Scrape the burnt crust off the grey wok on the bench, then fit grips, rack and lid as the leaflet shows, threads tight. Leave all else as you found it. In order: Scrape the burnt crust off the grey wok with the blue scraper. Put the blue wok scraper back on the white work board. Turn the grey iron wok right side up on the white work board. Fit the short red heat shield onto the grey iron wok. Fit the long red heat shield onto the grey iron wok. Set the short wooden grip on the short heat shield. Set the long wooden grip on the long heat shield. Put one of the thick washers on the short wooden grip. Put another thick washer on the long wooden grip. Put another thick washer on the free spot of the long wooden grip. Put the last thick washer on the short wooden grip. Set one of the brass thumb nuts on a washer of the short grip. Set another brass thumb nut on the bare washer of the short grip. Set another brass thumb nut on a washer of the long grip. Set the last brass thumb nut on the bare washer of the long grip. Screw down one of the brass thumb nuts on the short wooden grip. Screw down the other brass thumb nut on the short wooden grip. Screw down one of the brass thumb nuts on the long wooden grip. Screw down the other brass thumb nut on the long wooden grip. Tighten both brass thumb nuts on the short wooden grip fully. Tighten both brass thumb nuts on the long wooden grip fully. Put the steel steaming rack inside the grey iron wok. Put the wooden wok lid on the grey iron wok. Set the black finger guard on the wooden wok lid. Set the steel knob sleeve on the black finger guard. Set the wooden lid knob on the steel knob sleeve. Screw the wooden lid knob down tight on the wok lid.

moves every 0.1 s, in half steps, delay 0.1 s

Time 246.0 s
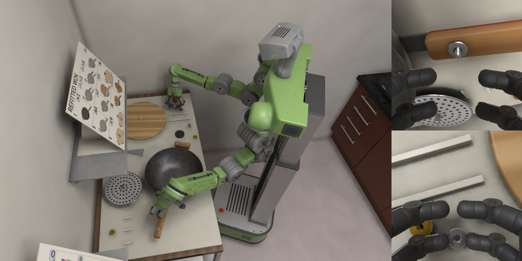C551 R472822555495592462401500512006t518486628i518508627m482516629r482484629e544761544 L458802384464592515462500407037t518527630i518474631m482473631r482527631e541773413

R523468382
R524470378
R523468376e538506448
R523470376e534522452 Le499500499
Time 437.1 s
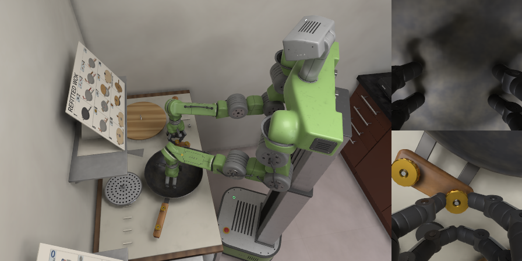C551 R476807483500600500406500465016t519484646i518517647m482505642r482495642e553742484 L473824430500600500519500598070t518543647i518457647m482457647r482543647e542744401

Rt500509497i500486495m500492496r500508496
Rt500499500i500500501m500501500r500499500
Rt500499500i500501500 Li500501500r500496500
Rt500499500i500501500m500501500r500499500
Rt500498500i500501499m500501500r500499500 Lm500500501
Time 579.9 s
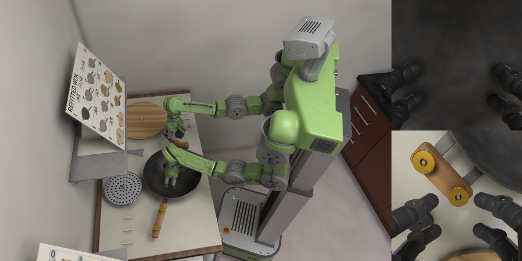C551 R474800482501600500422501438035t519474646i518526646m482525647r482475647e551743483 L473824429499600501472500404070t518543647i518457646m482457647r482542647e545759400

R494504500500484503500
Re497538500 Lr500504501
Re496536499 Li500500502
hold
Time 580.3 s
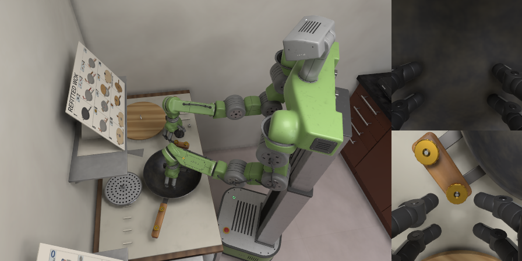C551 R474801482500600500429500430035t519474646i518526646m482525647r482475647e550744484 L473824429499600501472500404070t518543647i518458646m482457647r482542647e545759400

Re493534502
Lr500504500
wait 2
R499506499 Lr500504501
R497512500
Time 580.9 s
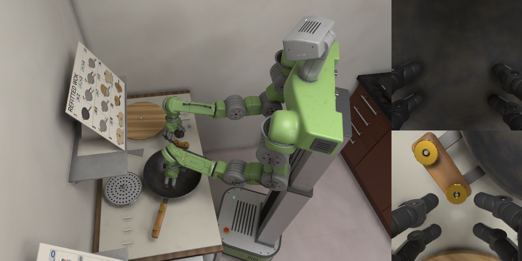C551 R473801482500600500428500430035t519474646i518526646m482525647r482475647e550744484 L473824429500600501472501404070t518543647i518458647m482457647r482543646e545759400

R497520500 Li500499501
R500526500 Lr500505501
R500524500
R499518499
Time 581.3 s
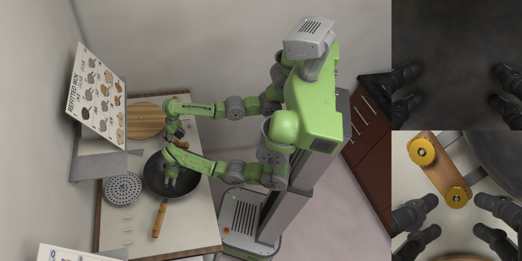C551 R473805482500600500429500430035t519474646i518526646m482525647r482475647e550745484 L473824429499600501472501404070t518543647i518457646m482457647r482543646e545759400

R499508499
Lr500505502
hold
Ri500499500m500498500r500502500
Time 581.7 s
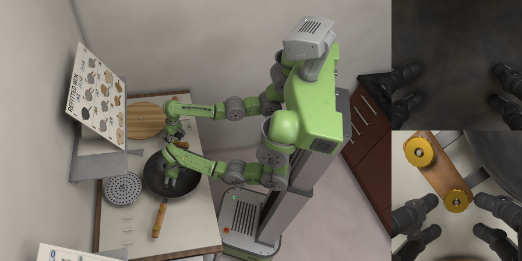C551 R473807482500600500428500430035t519474646i518526646m482525647r482475647e550746484 L473824429499600501472500404070t518543647i518457646m482457647r482542646e545759400

Rt500504500i500495500m500495500r500505500
Rm500495500 Lr500506501
Rt500504500i500495500m500495500r500505500 Li500498501
Rt500504500i500495500m500495500r500505500 Li500498502
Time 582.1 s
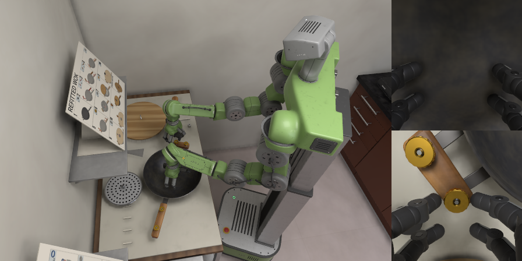C551 R473807482500600500428500430027t519478646i518521646m482521647r482479647e550746484 L473824429499600501472500404070t518543647i518457646m482457647r482542647e545759400

Rt500504500i500495500m500495500r500505500
Rt500504500i500500501m500495500r500505500
Rt500499500i500501500m500495500r500505500
Rm500495500r500505500
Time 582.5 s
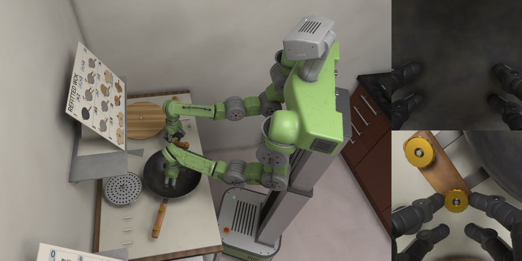C551 R473807482500600500428500430023t519481646i518520647m482514647r482485647e550746484 L473824429499600501472501404070t518543647i518458647m482457647r482542647e545759400

Rm500495500r500505500
Rm500495500r500505500 Lr500507501
Rm500495500r500505500 Li500497501
Rm500495500r500505500
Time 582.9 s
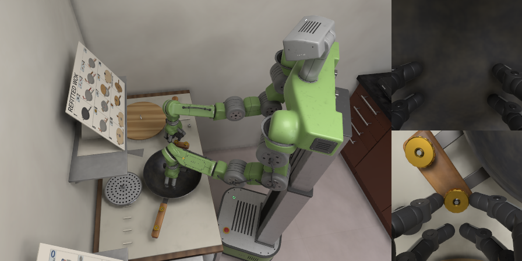C551 R473807482500600500428500430025t519480646i518520647m482509647r482490647e550746484 L473824429499600501472501404070t518543647i518458647m482457647r482543647e545759400

Rt500502500i500495499m500496499r500504499
Rt500513496i500480493m500482491r500517491
Rt500522491i500467484m500470481r500530481
Rt500525487i500463478m500466475r500534475
Rr500533476
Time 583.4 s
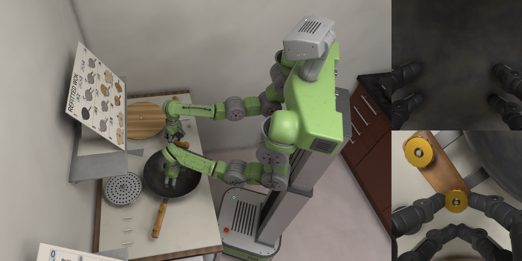C551 R473807482500600500428500430018t519483646i518517646m482505646r482495646e550746484 L473824429499600501472500404070t518543647i518457646m482457647r482542647e545759400

Rt499525487i500463479m500466476r500534476 Lr500508501
Rr500534477
hold
R500500500500500500500 Li500496501
hold
R500500500501502499500
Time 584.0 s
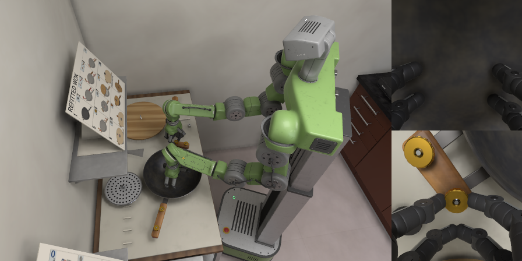C551 R473807482500600500428500431017t519484645i518517646m482504645r482495645e550746484 L473824429499600501472500404070t518543647i518457646m482457647r482542647e545759400

hold
Li500496502
hold
R500500500500500500500 Lr500509501
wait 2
R500500500499504499500
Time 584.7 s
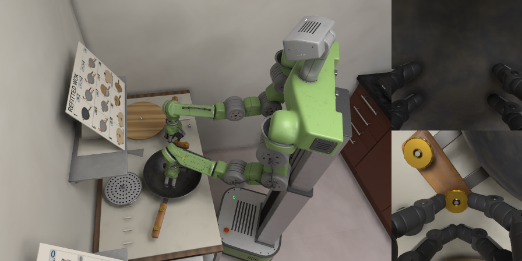C551 R473807482500600500427500432017t518484645i518517646m482504645r482495645e550746484 L473824429499600501472501404070t518543647i518457647m482457647r482543647e545759400

R501500501499512499500
R501500501500520500500 Li500496501
R503500503500526500500
R504500501500530500500
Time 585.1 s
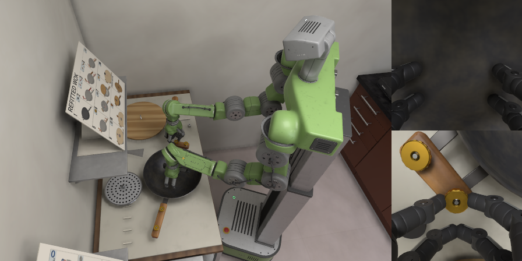C551 R474807483500600500420500440017t518484645i518517646m482504645r482495645e550745484 L473824429499600501472500404070t518543647i518457647m482457647r482543647e545759400

R504500501500532500500
R503498503500534500500
R503500503500534500500 Lr500509500
R504500501500532500500 Li500495501
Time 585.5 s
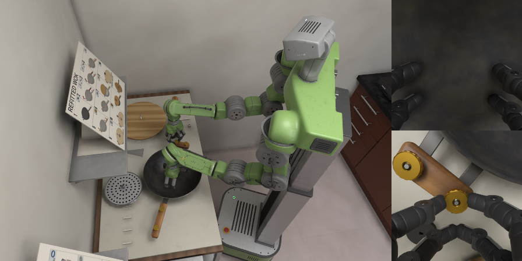C551 R474807483500600500410500457016t517484645i518516646m482504645r482495645e551745484 L473824429499600501471500404070t518543647i518457646m482457647r482543647e545759400

R506500500501532499500
R504500501501528499500
R503500500500522500500 Lr500508501
R501500501500514500500
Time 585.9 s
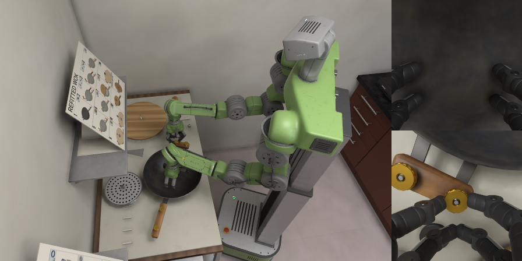C551 R475807483500600500402500478017t517484645i518516646m482504645r482495645e552744484 L473824429499600501471501404070t518543647i518457646m482457647r482544646e545759400

R500500500t502524488i499464479 Lm500501500r500507501
Ri498464479 Li500495502
Ri498464479
R500500500500502500500i498464479
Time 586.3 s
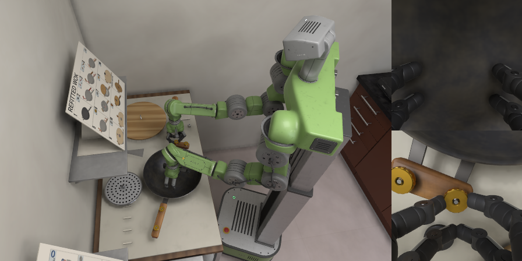C551 R476807484500600500402500482017t517484645i518516646m482504645r482495645e552744484 L473824429499600501471501404070t518543647i518457646m482457646r482544646e545759400

R501500499500510500500i498464479 Lr500506501
R503500500500518500500i498464479
R504500498500526500500i498464479
R504500498500532500500i497464479
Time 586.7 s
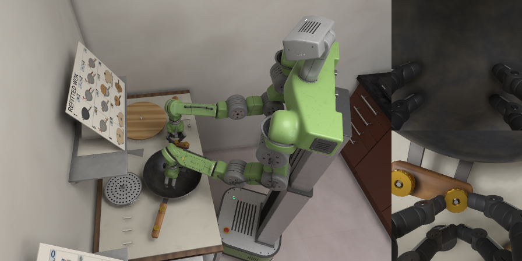C551 R476807484500600500400500492017t517484645i518516646m482504645r482495645e553744484 L473824429499600501471501404070t518543647i518457647m482457647r482544646e545759400

R504500498500534500500i497463479 Lr500506502
R504500498500536500500i497463479 Lr500505502
R504500498500536500500i497463479
R504500498500534500500i497463479 Li500495501
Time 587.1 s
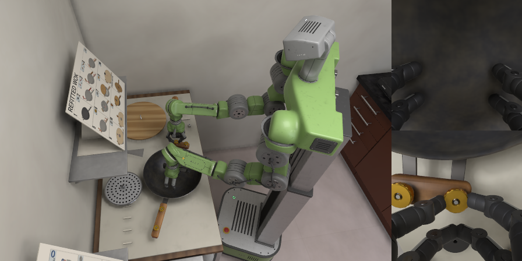C551 R477807484500600500401500512017t517484645i518516646m482504645r482495645e553743484 L473824429499600501471500404070t518543647i518457647m482457647r482544647e545759400

R504500498500530500500t502525488i497463479
R503500500500524500500i496463479
R501500499499516499500i496463479 Lr500505501
Ri496463479
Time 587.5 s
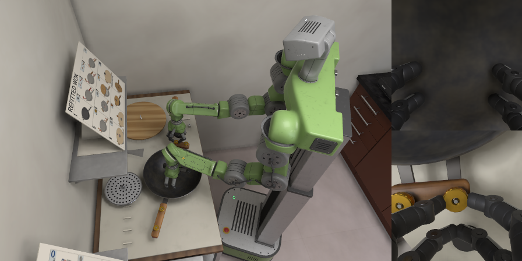C551 R478807484500600500405500530016t517484645i518516646m482504645r482495645e555743484 L473824429499600500471500404070t518543647i518457647m482457647r482544647e545759400

R498500493500502500500i496464479
Ri496464479
Ri496464479 Lr500503500
R498500496500500500500i496464479 Li500494501
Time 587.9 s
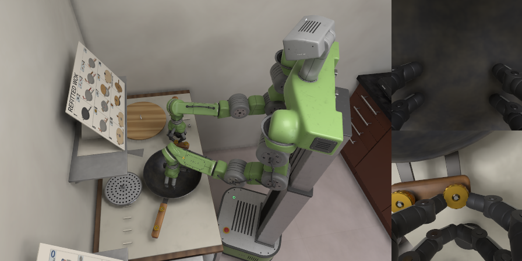C551 R478807484500600500405500532015t518484645i518516646m482504645r482495645e555743484 L473824429499600500471500404070t518543647i518458646m482457647r482544647e545759400

Ri496464479 Li500494501
R498500496i496465479 Lr500503501
Ri496465479 Li500494501r500502501
Rt501520490i497469484m500470481r500530481
Rt500509497i498486495m500486494r500514494
Rt499500500i500500501m500501500r500499500 Li500494502
Rt500499500i500501500m500502500r500498500 Lr500502501
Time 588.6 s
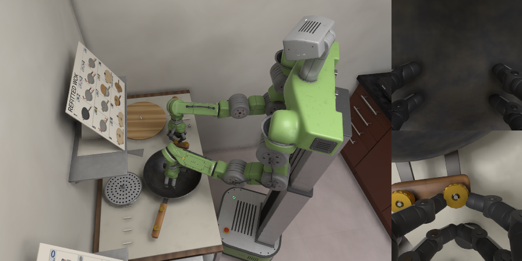C551 R478807485500600500405500532016t518484646i518516646m482505646r482494646e555743484 L473824429499600501471500404070t518543647i518457646m482457646r482544646e545759400

Rt500499499i500501499m500503499r500497499
Rt500499499i500501499
Rt500496500i500503500m500505500r500495500 Lr500502501
Rt500489501i500509500m500515501r500485501
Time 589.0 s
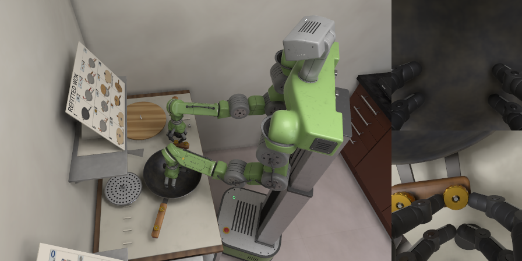C551 R478807484500600500405500532023t518480645i518519646m482509645r482490645e555743484 L473824429499600501471501404071t518543647i518456647m482457647r482543646e545759400

Ri500510500m500516501r500485501
Rt500496501i500505500r500488501
Rt500501500i500500501r500495500 Li500495501
R499494499t500504500i500498500r500498500 L508520497
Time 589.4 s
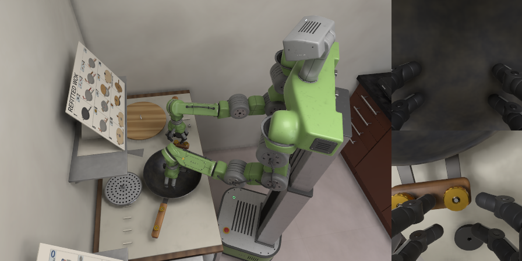C551 R478807484500600500405500532039t518472647i518527646m482524646r482476646e555743484 L473824429499600501471501404071t518543647i518456647m482457647r482543646e545759400

R497488494 L508512497i500496501
R497476494 L508490497
R500466497 L508464497
R504466498 L504432498i500499500r500501500
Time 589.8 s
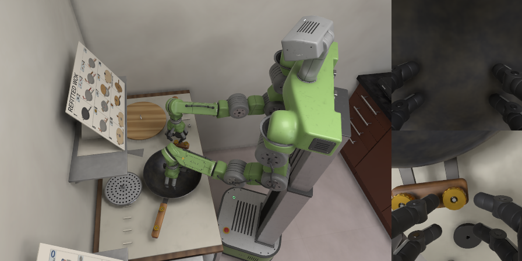C551 R477803483500600500405500532034t518475646i518525646m482525647r482475646e554741484 L474821429500600500471500404074t518543647i518453648m482457647r482545647e546758400

R506474500 L504414498i500503499r500498499
R506486500 L503410500i500504499
L501416501
L499434501
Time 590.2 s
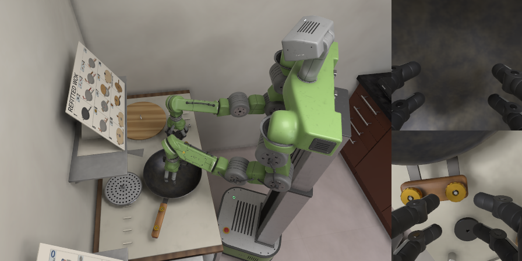C551 R478799483500600500405500532034t518475646i518525646m482525647r482475646e555739484 L474806429499600500471500404071t518543647i518456647m482457647r482543647e546753400

L500456500
L500476500
hold
hold
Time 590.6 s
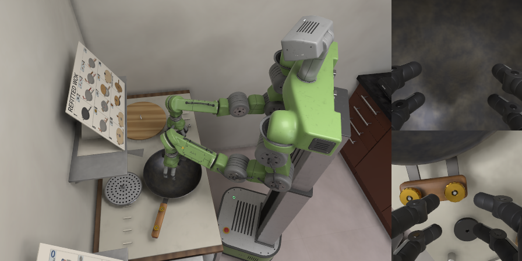C551 R477799483500600500405500532034t518475646i518525646m482525647r482475646e555739484 L473798429500600500471500404071t518543647i518456647m482457647r482543646e544748400

hold
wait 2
R504500501
hold
R504498501
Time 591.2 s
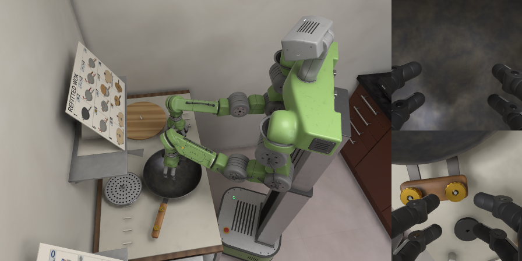C551 R478799483500600500405500532034t518475646i518525646m482525647r482475646e555739484 L474798429500600500471500404071t518543647i518456647m482457647r482543646e544748400

hold
hold
R501498493500492500500t500498500i500502500m500502500r500498500 L501500493500494500500t500498500i500502500m500502500r500498500
R500496486500484500500t500492500i500507500m500508500r500492500 L498500484500484500500t500493500i500507500m500507500r500493500
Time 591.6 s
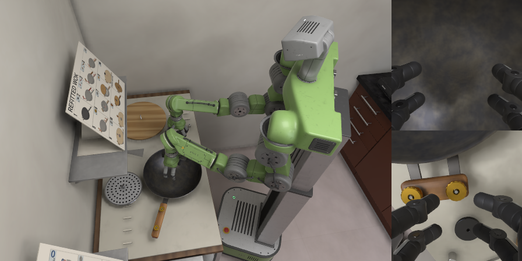C551 R478799483500600500405500532034t518475646i518525646m482525647r482475646e555739484 L474798429500600500472500404071t518543647i518456647m482457647r482543646e544748400

R499494472500470500500t500487500i500512500m500513500r500487500 L495500468500468500500t500488500i500512500m500512500r500488500
R499492460500458500500t500485500i500515500m500515500r500484500 L491500454500454500500t500488500i500512500m500512500r500488500
R498490446500444500500m500511500 L490500438500440500500t500489500i500512500m500512500r500488500
R495488438500434500500i500507500 L488500428500432500500t500496499i500506499m500506499r500494499
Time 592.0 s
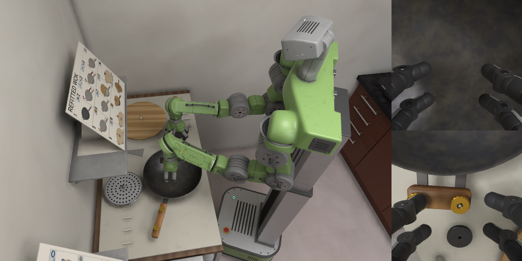C551 R477798477500600500400500508062t518460647i518538647m482539647r482461647e554739482 L472798421500600500497500400046t518530647i518468647m482469647r482531647e545748398

R495488432499428501500 L485500423500428500500t500487496i500519495m500518495r500482495
R495494432497428500500 L485500423499426501500t500499500i500501500m500501500r500499500
R495504435499428499500 L485502425499426501500t500492499i500511498m500511498r500490498
R495518435500428500500 L486502427499426501500t500504502i500494502m500494502r500506502
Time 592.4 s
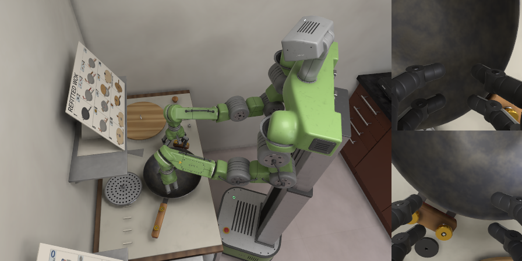C551 R476797462501600500412501453069t518458646i518543647m482542647r482457646e551739476 L468799404500600500552500415026t518522645i518480645m482480645r482520645e544745394

R495536435500428500500 L485500425500426500500
R495550435499430501500 L485498425500426500500r500506502
R495560435499430501500 L485500425499426501500m500497501
R497566436499430501500 L488500425499428501500
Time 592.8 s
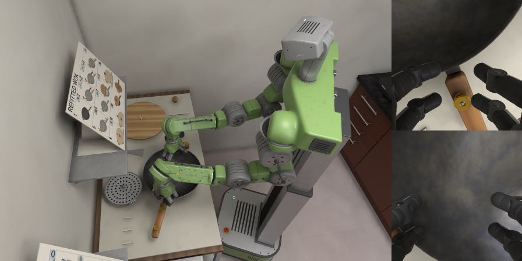C551 R474807448501600500445501416069t518458646i518543647m482542647r482457646e548743470 L465799388500600501588500453034t518525647i518475646m482475646r482525646e542743390

R497566439499432501500 L488500425499428501500
R497562445499438501500 L486498427500426500500
R499552458499452501500 L486500427499426499500
R500540470499466501500 L485500425499428499500
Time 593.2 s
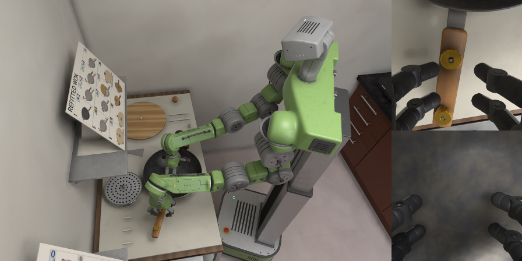C551 R473819437501600500485500401069t518458646i518543647m482542647r482457646e545746464 L462800373500600501600500503034t518525647i518475646m482475647r482525647e538741385

R501526484499480501500 L486500430499430501500
R501516493 L488500434499434501500
R503510500 L491500448499446501500
L495502462499462501500
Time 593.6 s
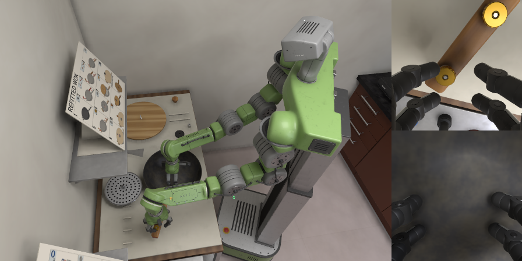C551 R473824434501600500494500400069t518458646i518543647m482542647r482457646e544747463 L459800360500600501590499544034t518525647i518475646m482475647r482525647e534739381

R503500503 L498502479499478501500
L500502492499490501500
L501500499
Le494524500
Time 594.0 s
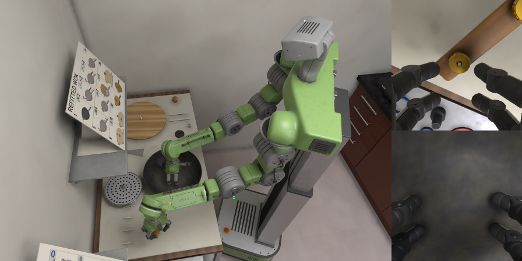C551 R473824434500600500494500400069t518458646i518543647m482543647r482457646e544747463 L458801356500600501583500556034t518525647i518475646m482475647r482525647e532738379

L503498503500500500500
hold
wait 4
Rr500499501
hold
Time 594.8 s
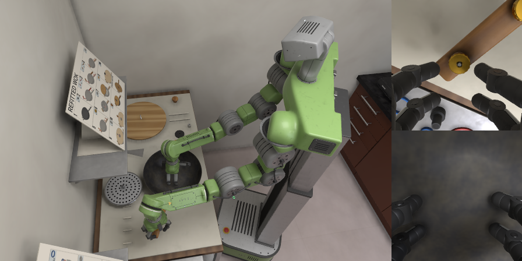C551 R473824434500600500494500400069t518458647i518543647m482543647r482457647e544747463 L458801356500600501583500556034t518525647i518475646m482475647r482525647e532739379

hold
R503504500
R503508500
R503514503
R503518503 L501498501
R504520504
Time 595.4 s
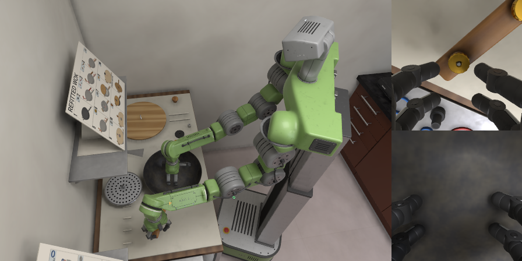C551 R473824434500600500494500400069t518458647i518543646m482543646r482456647e543747462 L459801356500600500583500556034t518525647i518475646m482475647r482525647e532739379

R506522503
Rm500501500
R506524503r500501501
Rr500502501
Ri500501501
Rt501499500m500502501
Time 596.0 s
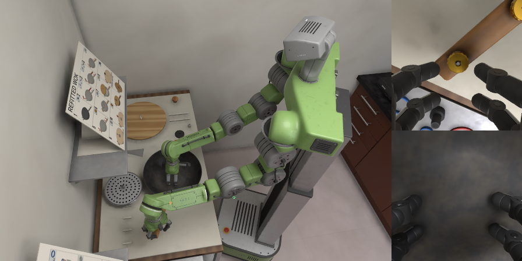C551 R473824434499600500494500400069t519457647i518542646m482542646r482455646e543747462 L459801356500600501583500556034t518525647i518475646m482475647r482525647e532739379

Rr500503501
hold
L500502503
Ri500501502r500504502 L500510503
Rm500502501 L500518503
Ri500502502 L500526503
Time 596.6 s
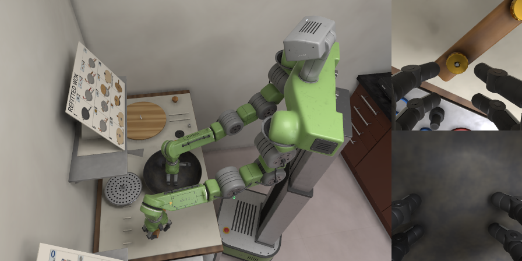C551 R473824434499600500494500400070t519457646i518543647m482543647r482456646e543747462 L459802356500600501583500556034t518525647i518475646m482475647r482525647e532740379

Rr500504501 L499524501
L499520501
Rm500502500r500505501 L499510501
Ri500502501
